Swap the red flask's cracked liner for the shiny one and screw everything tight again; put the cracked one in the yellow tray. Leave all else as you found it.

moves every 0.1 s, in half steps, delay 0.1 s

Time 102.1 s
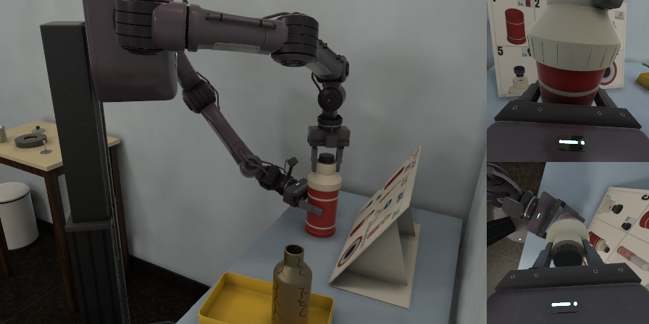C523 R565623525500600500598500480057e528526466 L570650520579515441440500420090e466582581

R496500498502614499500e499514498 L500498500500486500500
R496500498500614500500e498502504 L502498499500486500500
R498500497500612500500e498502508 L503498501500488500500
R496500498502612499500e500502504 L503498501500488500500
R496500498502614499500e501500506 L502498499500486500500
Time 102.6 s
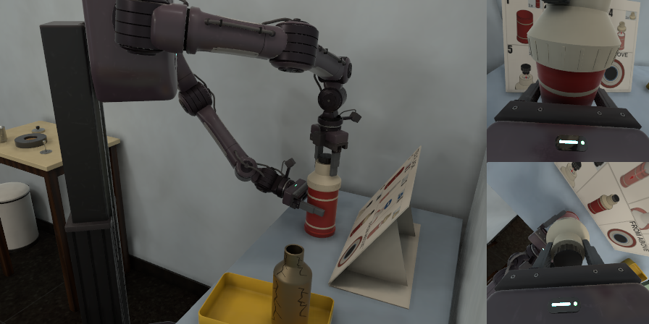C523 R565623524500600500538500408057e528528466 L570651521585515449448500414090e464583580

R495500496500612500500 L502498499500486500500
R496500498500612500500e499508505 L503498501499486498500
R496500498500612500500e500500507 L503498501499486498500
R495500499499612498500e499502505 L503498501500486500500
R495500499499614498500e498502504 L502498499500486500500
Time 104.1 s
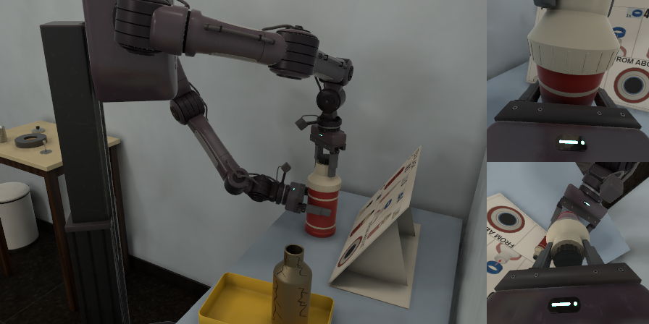C523 R564624524500600500480500598057e528533464 L571650523597515482482500402090e459587566

R496498498500572500500e498512508 L499498498499490498500
R496500500500542500517 L497498499
R496500500500520500500
L498498501500498500500
hold
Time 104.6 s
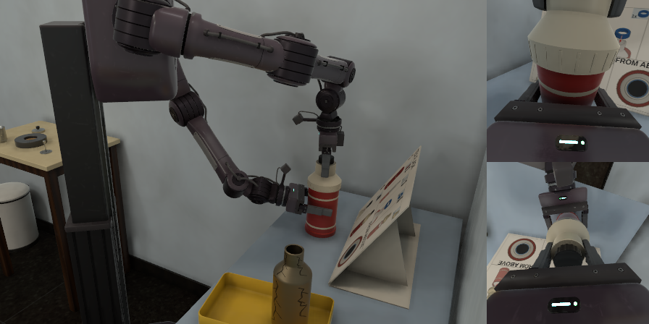C523 R564624524501600500518500598057e527534464 L571650523598515486486500401090e459587564

hold
hold
hold
hold
R499498498500496500500 L497498499
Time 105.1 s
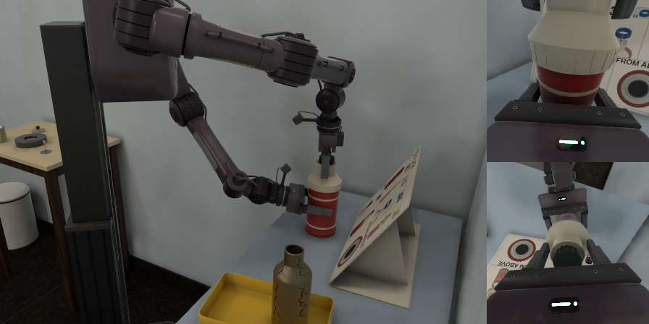C523 R564624524500600500518500598074e527535464 L571651523598515487487500401090e459587563

R499498498500476500500 L497498499500502500500
R499498498500450500500 L499498498500506500500
R497496499500422500500 L499498498500510500500
R497496499500400500500e504478511 L498498497500512500500
R497498499500390500500 L496498498500512500500
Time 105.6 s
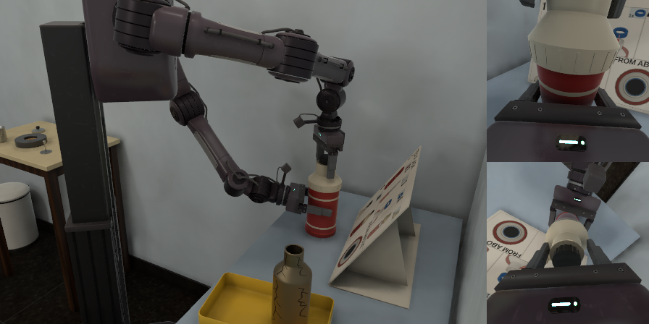C523 R564624524500600500461500592074e528531464 L571651523597515481481500402090e459587567

R497498499500388500500 L496498498500512500500
R496500498500388500500e503474512 L496498498500512500500
R497498499500388500500 L498498497500512500500
R497496499499388498500 L498498497500512500500
R497498499500388500500 L496498498500512500500
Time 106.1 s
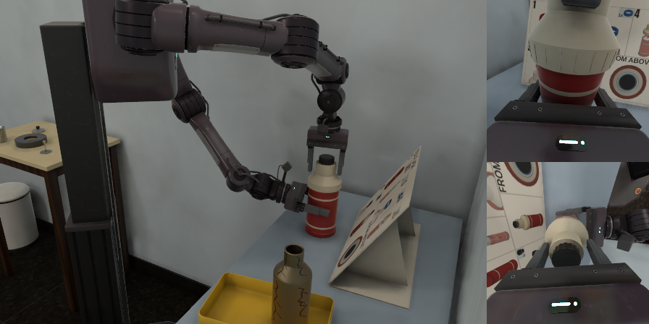C523 R564624524500600500400500510074e529524466 L571651522594515470470500405090e460587572

R497500499500388500500e499472519 L496498498500512500500
R499498498500388500500 L498498497500514500500
R497498499500388500500 L498498497500514500500
R496498498500388500500 L496498498500512500500
R498498497500388500500e498488513 L496498498500512500500
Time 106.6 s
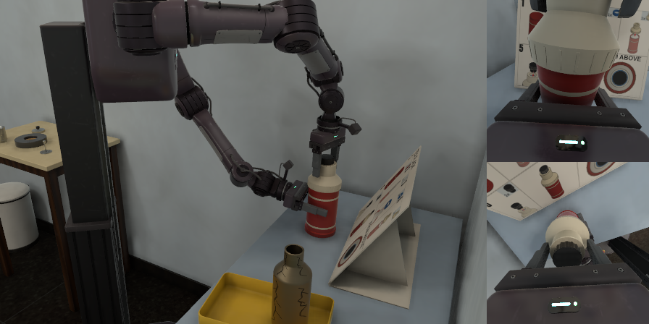C523 R564624524500600500436500423074e528518469 L571651521590515460459500409090e461585576

R497498499500390500500e497498511 L498498497500512500500
R497498499500390500500e500504507 L498498497500512500500
R498498497500388500500e500504504 L496498498500512500500
R498498497500388500500e501508502 L495498496500512500500
R499498498502388499500e498504501 L497498495500512500500
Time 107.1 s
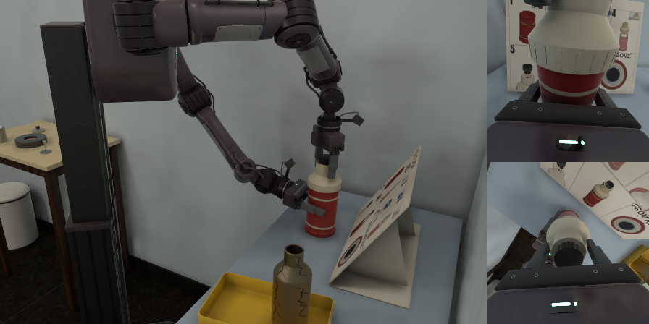C523 R564624524500600500537500407074e528515470 L570650521585515450449500414090e464584579

R497500499500388500500e500504507 L498498497500512500500
R499498498500388500500e501500509 L496498498500512500500
R497498499500388500500e501502506 L496498498500512500500
R496498498500388500500e499502505 L496498498500512500500
R496500498500388500500e502506503 L495498496500512500500
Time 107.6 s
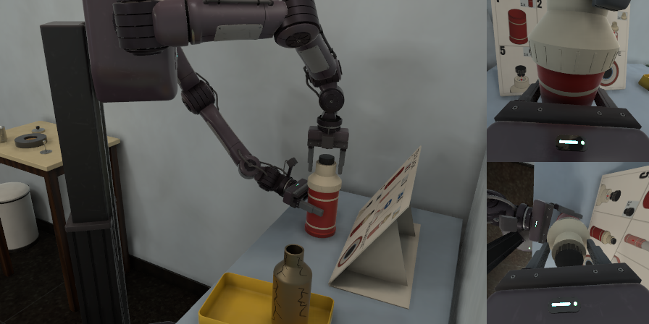C523 R564624524500600500599500489074e528515470 L570650520579515440440500420090e466582581

R499498498500388500500e500508504 L495498496500512500500
R498500497500392500500 L496498498500512500500
R499498498500402500473 L496498498500512500500
R497498499500428500500 L498498497500508500500
R497498499500458500500 L498498497500504500500
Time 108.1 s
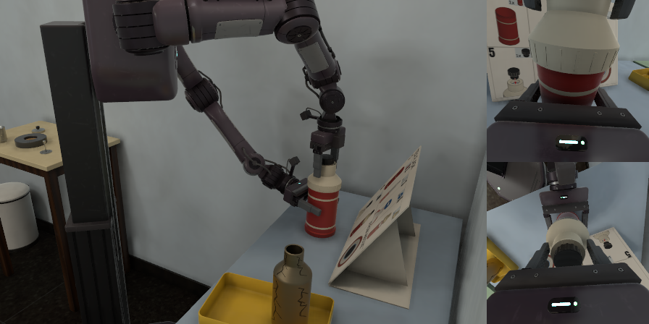C523 R565624524500600500560500580074e528512472 L570650520572514432431500427090e470580581

R496498498500482500500
R498498497 L496498498501502502500
hold
R499498498500500500500
hold
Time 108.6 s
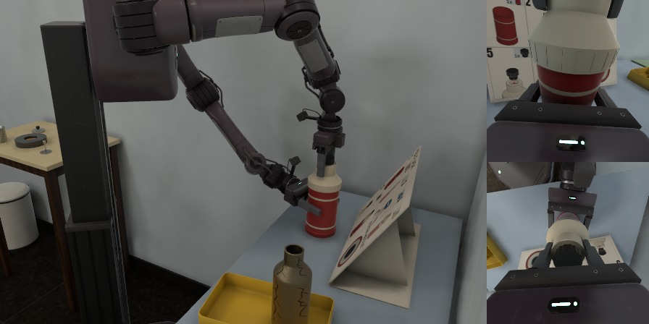C523 R564624524500600500553500585058e527511472 L570650520571515431430500428090e470580582

hold
R497498499500524500500 L497498499500498500500
R497498499500550500500 L497498499500494500500
R499498498502578499500 L497498499500492500500
R499498498502602499500 L498498501502488499500
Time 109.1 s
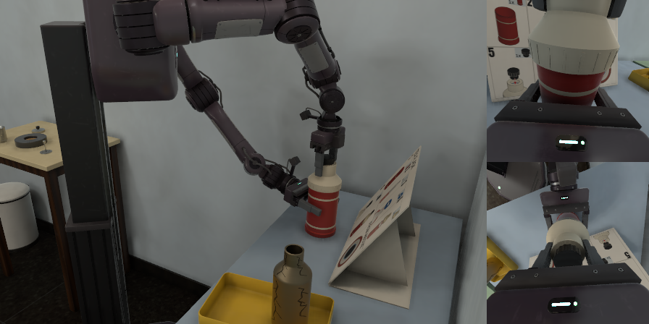C523 R565624524500600500580500560058e528514471 L570650520573515433433500426090e469580582

R499498498502610499500 L499498503500486500500
R499498498502612499500 L499498503500488500500
R499498498502612499500 L499498503500488500500
R499498498500612500500 L501498502500486500500
R499498498500612500500 L501498502500486500500
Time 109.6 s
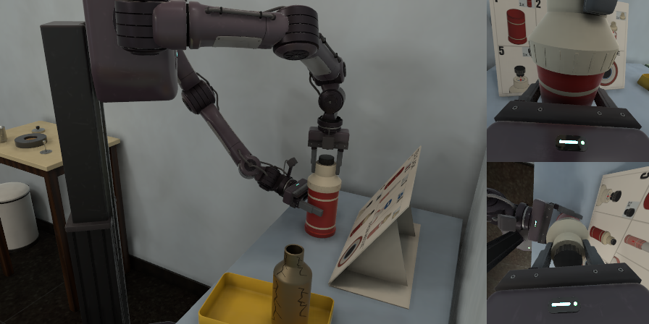C523 R565624524500600500591500459058e528523468 L570650520581515443442500418090e466582581

R499498498502612499500 L499498503500488500500
R496498498502612499500 L499498503500488500500
R496498498499612498500 L499498503500488500500
R496500498500612500500 L498498501500486500500
R497500495500612500500 L500498500500486500500
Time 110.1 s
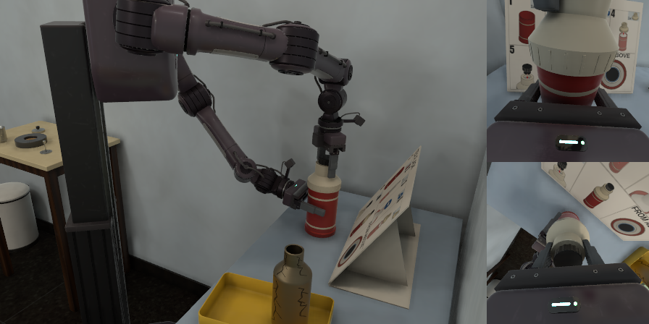C523 R565624524500600500518500402058e528529465 L570650521586515451451500413090e464584579

R497498495499612498500 L500498500500488500500
R496498498499612498500 L500498500500488500500
R496500498500612500500 L499498503500488500500
R495500499500614500500e495512503 L499498503500488500500
R495498499500612500500 L498498501500488500500
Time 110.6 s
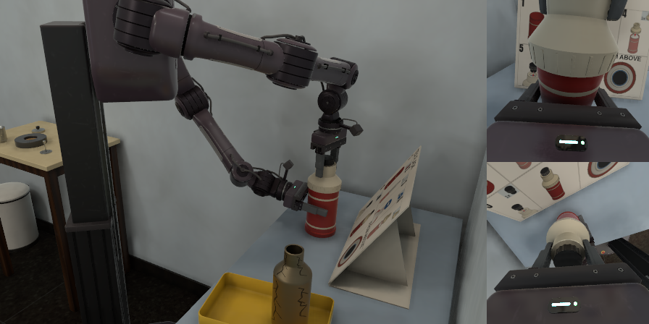C523 R565625524500600500415500447058e527536464 L571651522592515463462500407090e461586576

R495498499500612500500e500500507 L498498501500486500500
R496498498500614500500 L500498500500486500500
R496498498500612500500e500498507 L500498500500488500500
R496498500500612500500e501492509 L498498501500488500500
R496498500500612500500e501494509 L498498504500488500500
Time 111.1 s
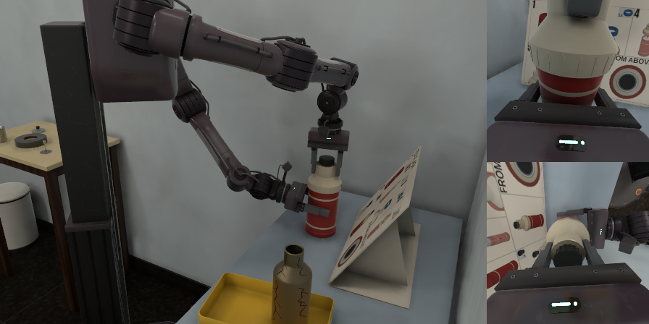C523 R565625523500600500413500550058e527536463 L571651522595515474474500403090e460587571

R497498502500610500500e498500508 L498498504500488500500
R497498502500604500500e497500506 L499498503500488500500
R496498500500584500500 L498498501500490500500
R496498500500566500500 L497498502500492500500
R496498500500560500500e500498507 L497498502500492500500
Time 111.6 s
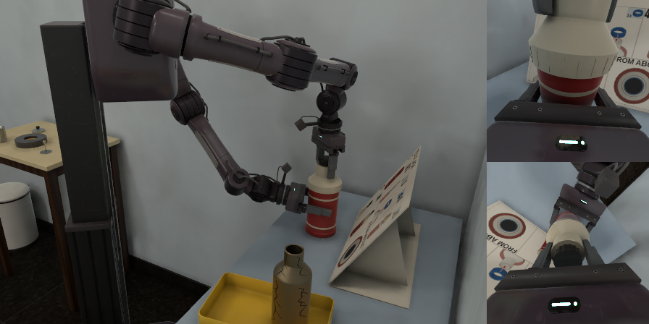C523 R564625524500600500480500598058e526537464 L571650523597515481481500402090e459587567

R497498499500558500500 L497498502500490500500
R497498499500550500500 L499498503500488500500
R497498499500538500500
R498498501500524500500
R502498499499512498500
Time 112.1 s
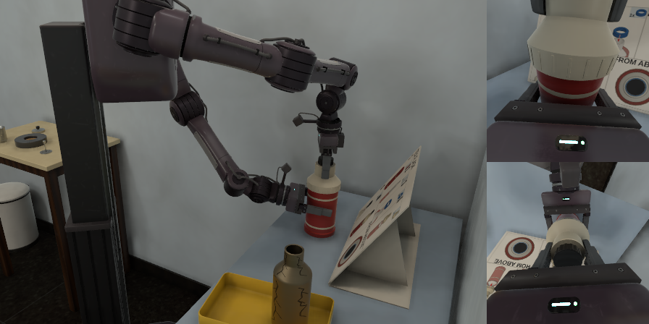C523 R564625524500600500514500599058e526537464 L571651523598515484484500401089e459587565

hold
hold
R499498498501508497532 L497498502501492497521
hold
L497498502500492500500
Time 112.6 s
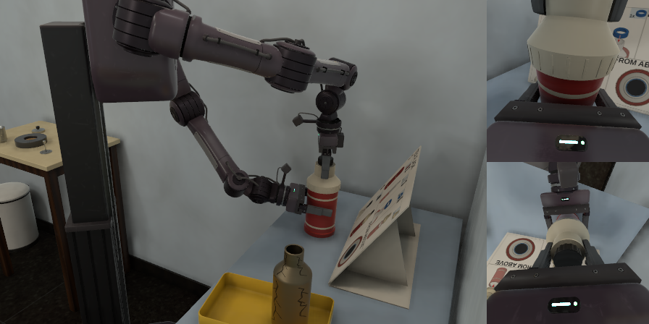C523 R564625524500600500515500599057e526538463 L571651523598514484484500401089e459587565

R502498499500506500500
hold
hold
hold
hold
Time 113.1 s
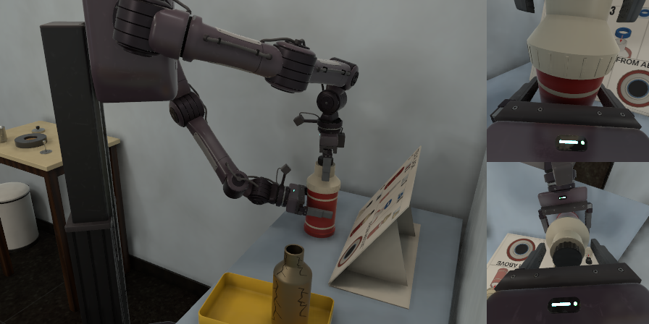C523 R565625524500600500517500599090e526537464 L571651523598515487487500401110e459588563

R496490498500498500500 L491496501500500500500
R497476499500492500500 L477494504
R496452500500482500500 L456490507
R496428500500470500500e512442493 L429486509
R496422500499468498500e513428499 L412484512
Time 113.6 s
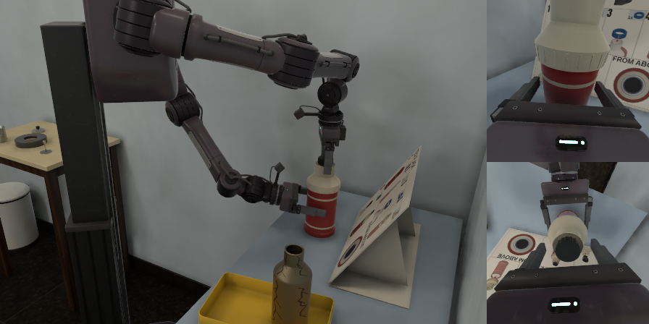C523 R565615524500600500504500600090e528531462 L562649524598515487487500401110e451589571

R496432500499474498500e509440504 L406482513
R496452498500482500500e506456503 L418484511
R498472497501490502500e504472507 L440490507
R499486498501494502500e500486507 L463492503e478496513
L479496500
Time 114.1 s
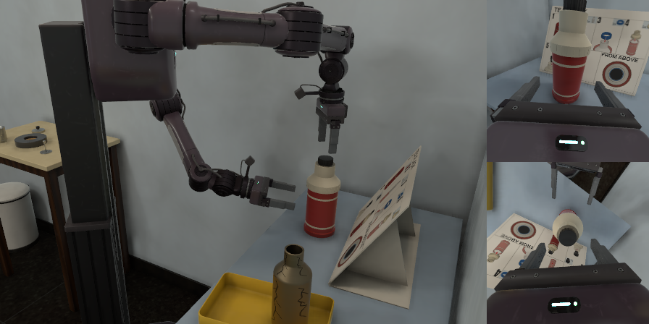C523 R564603524500600500488500599090e530519461 L543646527598515487487500401110e439589582

L488498500
hold
hold
hold
hold
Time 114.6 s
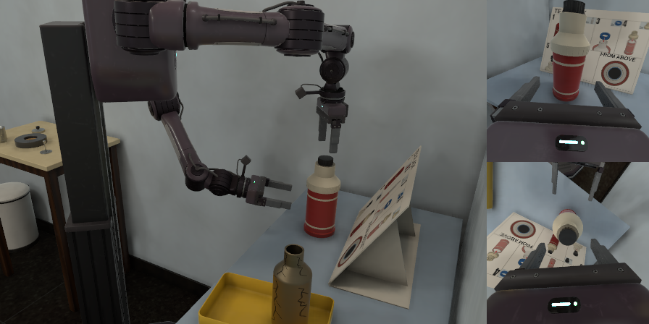C523 R564604524500600500487500599090e530520461 L541646527598515487487500401110e438589583

hold
hold
hold
hold
hold
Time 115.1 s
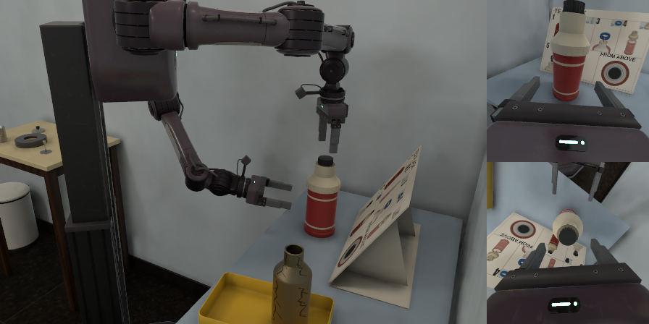C523 R564604524500600500488500599090e530520461 L542646527598515487487500401110e438589582

hold
hold
hold
hold
hold
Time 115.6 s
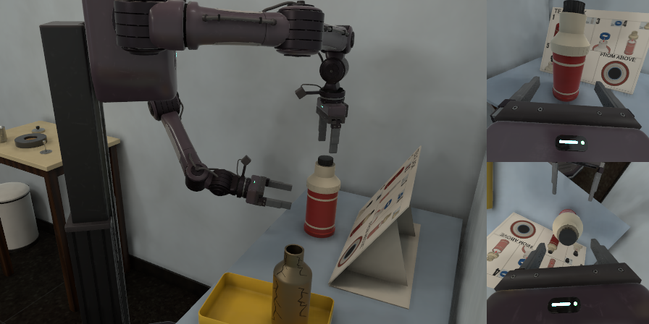C523 R564604524500600500487500599090e530520461 L542646527598515487487500401110e438589582

hold
hold
hold
hold
hold
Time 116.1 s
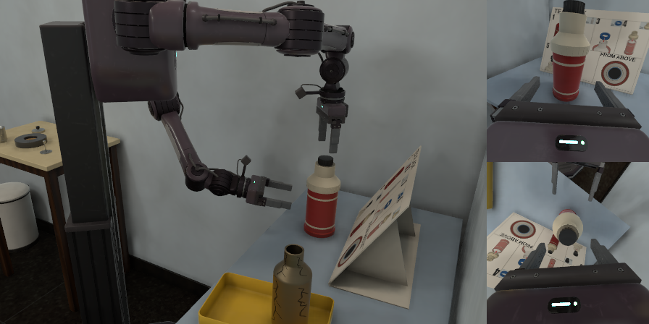C523 R564604524500600500487500599090e530520461 L542646527598515487487500401110e438589582

done
